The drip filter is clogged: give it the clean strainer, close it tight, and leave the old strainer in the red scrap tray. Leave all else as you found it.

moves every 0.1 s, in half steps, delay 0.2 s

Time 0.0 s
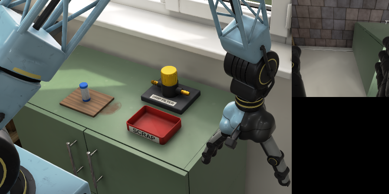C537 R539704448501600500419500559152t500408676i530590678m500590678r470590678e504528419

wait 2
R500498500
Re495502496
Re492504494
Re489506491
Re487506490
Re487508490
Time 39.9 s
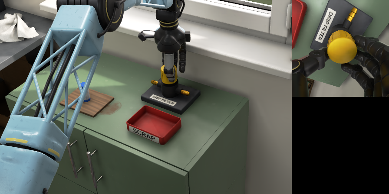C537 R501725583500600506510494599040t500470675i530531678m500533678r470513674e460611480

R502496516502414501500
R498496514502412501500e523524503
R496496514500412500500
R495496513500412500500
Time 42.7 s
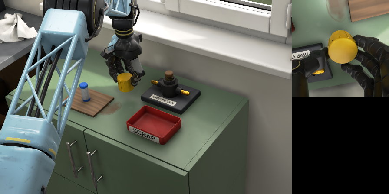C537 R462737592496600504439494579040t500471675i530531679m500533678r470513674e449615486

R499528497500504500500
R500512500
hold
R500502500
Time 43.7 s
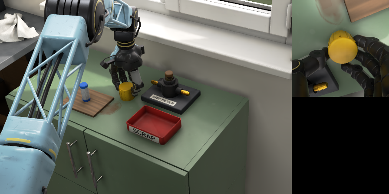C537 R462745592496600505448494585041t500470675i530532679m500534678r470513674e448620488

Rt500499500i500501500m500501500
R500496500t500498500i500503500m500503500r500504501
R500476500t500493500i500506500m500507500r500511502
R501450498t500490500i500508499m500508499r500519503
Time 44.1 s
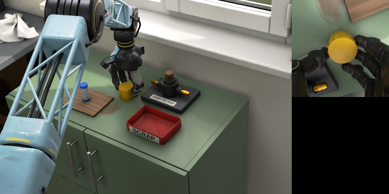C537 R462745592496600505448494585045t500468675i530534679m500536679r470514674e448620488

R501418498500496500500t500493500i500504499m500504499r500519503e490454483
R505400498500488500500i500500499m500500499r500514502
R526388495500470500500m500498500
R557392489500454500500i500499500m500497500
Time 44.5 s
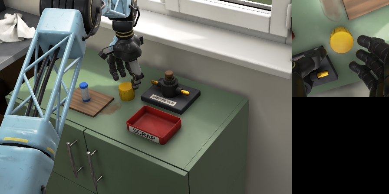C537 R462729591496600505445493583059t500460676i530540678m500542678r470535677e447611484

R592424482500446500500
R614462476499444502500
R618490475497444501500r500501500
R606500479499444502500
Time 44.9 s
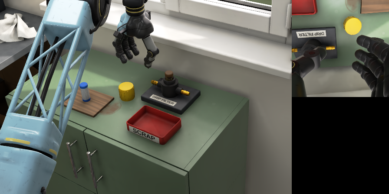C537 R476713589495600505421494561057t500459675i530539678m500540678r470538678e455605479

R578502485500446500500
R557502489500450500500
R526500494500468500500
R509500499
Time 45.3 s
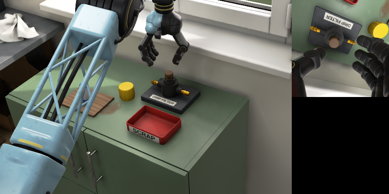C537 R496713585494600502403493525057t500459675i530539678m500539678r470538678e469611477

hold
hold
R501518498t500501500i500499500m500499500r500499500
R499536497t500505500i500495500m500495500r500496500
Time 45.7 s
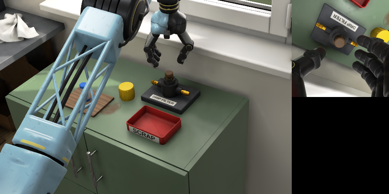C537 R498713584493600501401493515057t500459675i530539678m500539678r470539678e472613477

R500554500t500508500i500492500m500492500r500492500
R500560500t500511500i500489500m500490500r500490500
R501554498t500511500i500489500m500489500r500489500
R500538500501500498500t500511500i500489500m500489500r500489500
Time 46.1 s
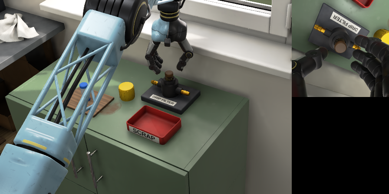C537 R498723584493600501401493516043t500466676i530532678m500532678r470532678e473617478

R500520500t500504500i500498500m500497500r500498500
Rt500503499i500499500m500499500r500499500
Rt500504498i500499499m500498499r500500499
Rt500509497i500495499m500495499r500495499
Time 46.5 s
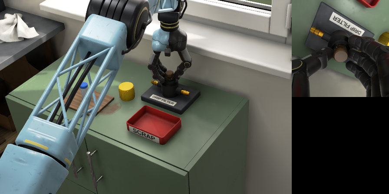C537 R498728584494600501401494516028t500474676i530524678m500525678r470524678e473619479

Ri500495499
Rm500494499
Rt500505499i500498500m500492498
Rt500505499i500498500r500499500
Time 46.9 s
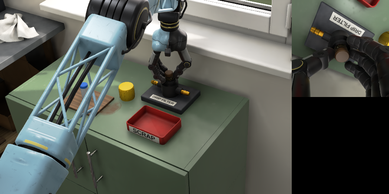C537 R498728584494600501401494516024t500478674i530520677m500526678r470520677e473619479

Rm500491498r500499500
hold
Rt500506499i500499500r500499500
Rr500499500
Ri500499500m500490497
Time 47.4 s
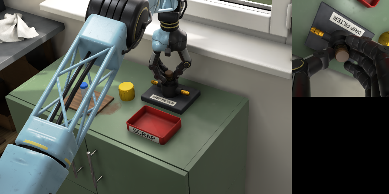C537 R498728584494600501401494516024t500478675i530518677m500525679r470519677e473619479

hold
R501496498
R501476498t500507498i500499500m500489497r500498500
R500454500
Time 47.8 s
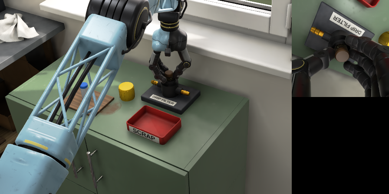C537 R498728584494600501401494516024t500478675i530517677m500526679r470518676e473619479

R498436499
R497432492
R487444464
R476464432
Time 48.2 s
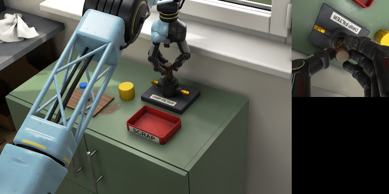C537 R498718584494600501401494516024t500479675i530516677m500526679r470516676e472615477

R468476411
R461488400
R460500393
R457518389e483424443
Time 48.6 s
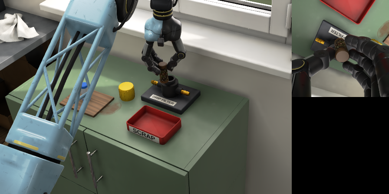C537 R492711566495600502401494516024t500479675i530516677m500526679r470516676e470592464

R459542394e483444456
R470576425
R486598460
R497594486
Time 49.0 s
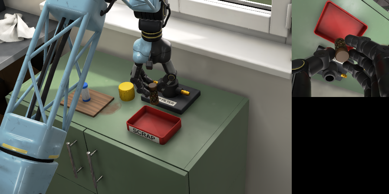C537 R484720546495600502401494516024t500479675i530516677m500526679r470516676e468580455

R498570495
R498544499
R500528500
R500514500
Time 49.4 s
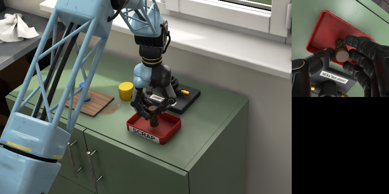C537 R483736544494600501401494516024t500479675i530516677m500526679r470516676e470587460

hold
hold
hold
Rt500505499i500499500m500492498
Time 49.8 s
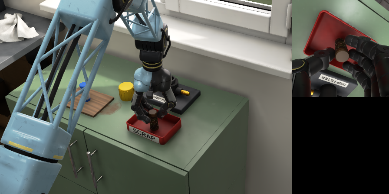C537 R483737544494600501401494516023t500479675i530516677m500525679r470516676e471588461

R500498500t500501500i500499500m500498500
Rt500499500i500501500m500501500
Rr500501500
Rt500499500i500502500m500501500r500502500
R500496500t500499500i500502500m500501500
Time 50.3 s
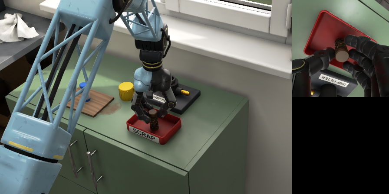C537 R483737544494600501401494516026t500478676i530516677m500527679r470516676e471588461

R500478500t500496500i500504500m500503500r500504500
R500456500t500491500i500510501m500507499r500509501
R500428500t500489500i500513501m500509499r500513501
R494412504t500490500i500513501r500513501
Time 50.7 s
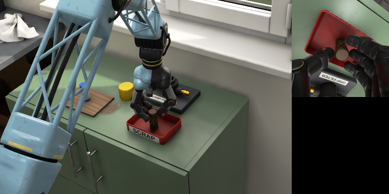C537 R483734544494600501401494516031t500475676i530520677m500529679r470520677e470587460

R469416524m500503500
R438436546
R412466565t500498500m500498500
R403488572e447520545
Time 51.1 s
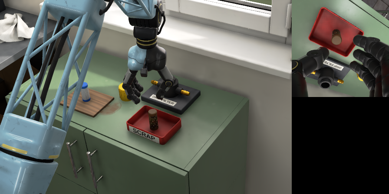C537 R479717547494600502401494516049t500465676i530533678m500536678r470533678e467579455

R398500575e444530552
R397502576
R400502575
R400500573
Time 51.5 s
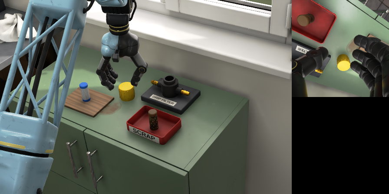C537 R458714562494600501401494516048t500463676i530534678m500535678r470534678e456582463

R398500573
R401504572
R413514564
R428524553
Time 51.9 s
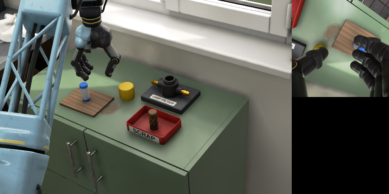C537 R433715580494600500401494516048t500463676i530534678m500535678r470534678e442594476

R454530533
R478532517
R494520504
hold
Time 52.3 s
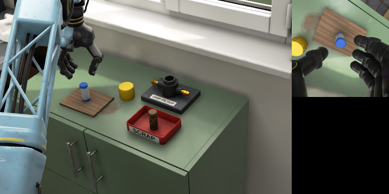C537 R422720587494600500401494516048t500463676i530534678m500535678r470534678e436602481

hold
hold
hold
R502516501t500504500i500497500m500496500r500497500
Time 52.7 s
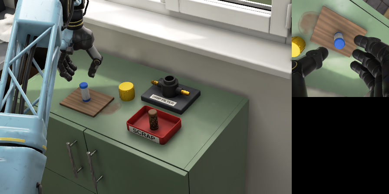C537 R422721587494600501401494516048t500463676i530534678m500535678r470534678e436604482

R503534499t500507500i500493500m500493500r500494500
R503550499t500510500i500490500m500490500r500491500
R503552499t500511500i500489500m500489500r500489500
R501546498t500501500i500499500m500499500r500501500
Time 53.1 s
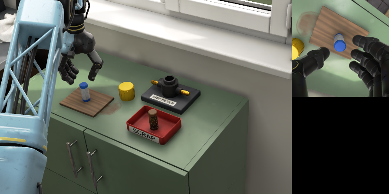C537 R422726587494600501401494516039t500468676i530530678m500530678r470530678e436605483

R500536500t500504499i500498499m500498499r500499500
R500518500t500506498i500497499m500496499r500498499
Rt500507498r500495499
Rt500506498
